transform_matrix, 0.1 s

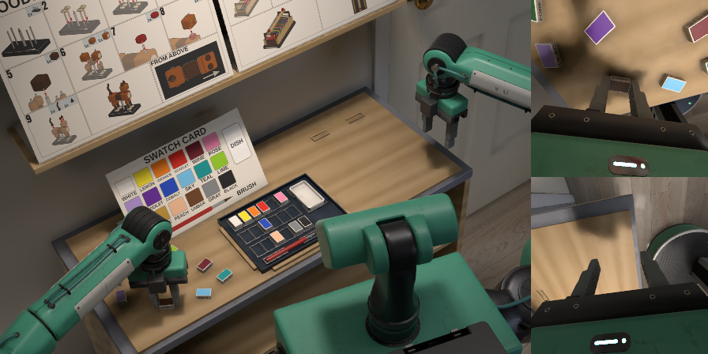R 587 -359 120, -1 0 -100, -97 -26 1, 60. L 448 304 26, -1 0 -100, -26 -96 0, 29. Base. Camera -605 333 1331, 70 -17 -70, -32 -95 -8
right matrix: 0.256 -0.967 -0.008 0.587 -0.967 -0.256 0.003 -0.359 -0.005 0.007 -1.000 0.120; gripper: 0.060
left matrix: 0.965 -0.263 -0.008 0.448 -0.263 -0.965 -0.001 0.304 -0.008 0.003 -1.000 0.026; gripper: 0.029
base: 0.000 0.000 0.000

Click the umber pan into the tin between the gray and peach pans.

right matrix: 0.256 -0.967 -0.009 0.587 -0.967 -0.256 0.003 -0.359 -0.005 0.008 -1.000 0.120
left matrix: 0.965 -0.263 -0.008 0.449 -0.263 -0.965 -0.001 0.304 -0.008 0.003 -1.000 0.034; gripper: 0.018
